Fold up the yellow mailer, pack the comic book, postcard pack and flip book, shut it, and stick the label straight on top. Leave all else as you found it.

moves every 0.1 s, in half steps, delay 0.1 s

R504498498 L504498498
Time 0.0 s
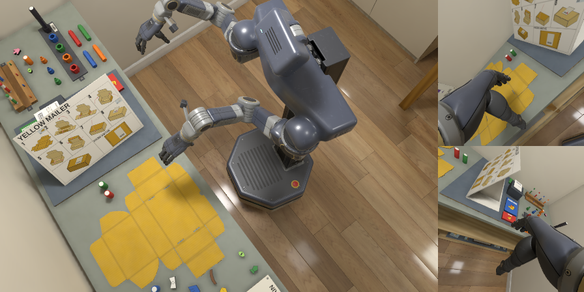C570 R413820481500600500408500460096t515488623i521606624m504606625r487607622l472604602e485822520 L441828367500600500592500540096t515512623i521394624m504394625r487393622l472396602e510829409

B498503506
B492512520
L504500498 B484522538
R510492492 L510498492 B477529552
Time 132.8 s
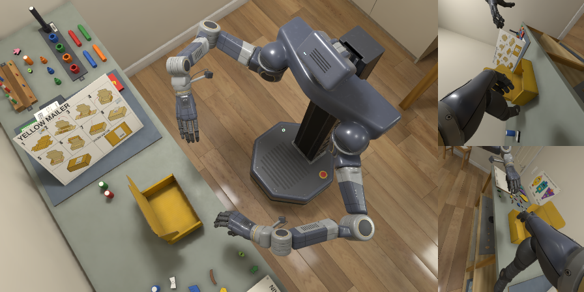C570 R459820393502599486515486402096t515463607i521630607m504630608r488631605l470623586e471810487 L490835295440579489559535427040t515481624i521425625m503426625r487425622l473423610e603828293

R567500553e533510550 L606488500528494494500t500502500i500499500l499498500e582516519
R567502553e535514549 L606490500528494494500m500499500e576516523
R567502555e539518547 L608492502528494494500t500502500i500498500m500498500r500498500l500498500e574516529
R565506557e541522547 L608494502528494494500e570518533
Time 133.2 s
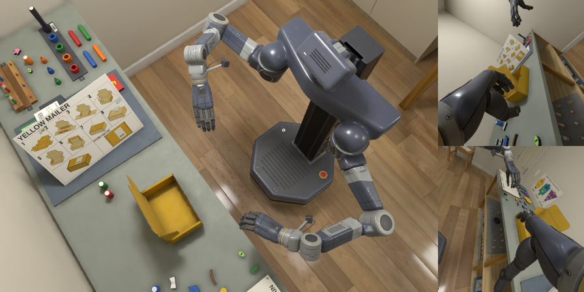C570 R474820404502599486515486402096t515463607i521630607m504630608r488631605l470623586e479813499 L514833296444583503564546439043t515482624i521424625m504424625r487423622l472421610e622831297

R563508559e545524545 L608494502528496494500t500502500i500498500l500498500e569518537
R561510557e547528543 L606494502528496494500e565518541
R557510553e547526537 L600494501526494494500t500502500i500498500m500499500r500499500e559512541
R549510545e542524531 L588498501522496494500
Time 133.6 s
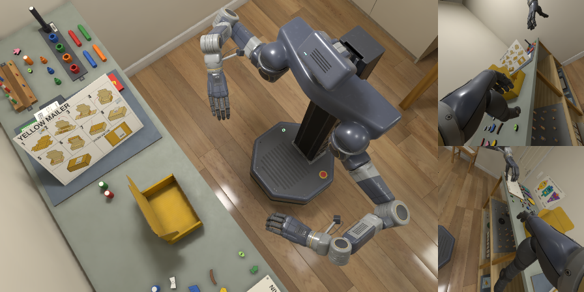C570 R487822416502599486515486402096t515463607i521630607m504630608r488631605l470623586e489819509 L537831296447583518569554452047t515484624i521422625m504422625r487422622l473419610e638836305

R537508533e526526518 L570500501518498496500m500499500r500499500l500499500
R522506522e512522506 L548498501514498498500e512526520
R510504512e502516500 L528500500508498498500e498528510
L512500500e496514504
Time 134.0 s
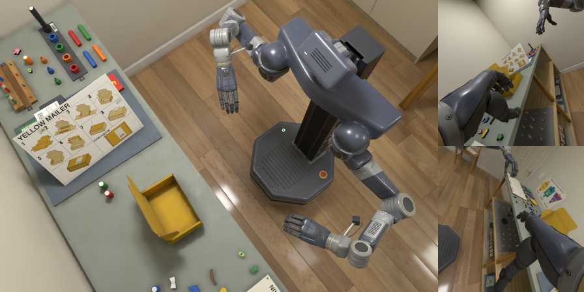C570 R494824423502599486515486402096t515463607i521630607m504630608r488631605l470623586e496824514 L550831297449582527571558460049t514485624i521421625m504421625r487421622l473418610e645840312

R502500502
hold
hold
hold
hold
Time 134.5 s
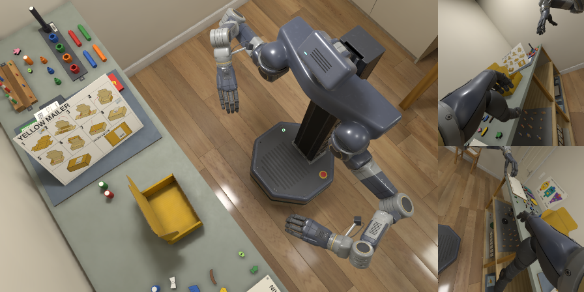C570 R495824423502599486515486402096t515463607i521630607m504630608r488631605l470623585e496825514 L551831297449582527572557461049t514485624i521421625m504421625r487421622l473418610e645841313

R500500502 L498500502
hold
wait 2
R500494502 L502494502
R500482502e498484500 L502482502e500482500
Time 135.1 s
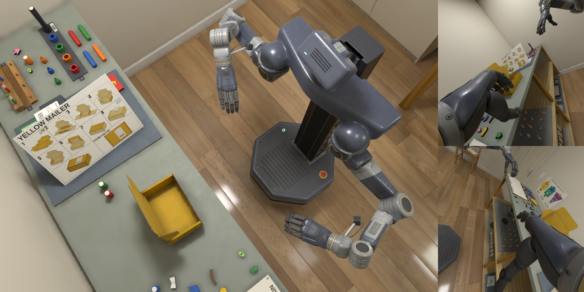C570 R494824423502599486515486402096t515463607i521630607m504630608r488631605l470624585e496825514 L551831297449582527572557461049t514485624i521421625m504421625r487421622l473418610e645841313

R502466502e500466500 L502466500e500464500
R502454502e500454500 L502452500e500454498
R502448502e496452498 L502448502e498454496
R502450502e496454498 L502450502e498456498
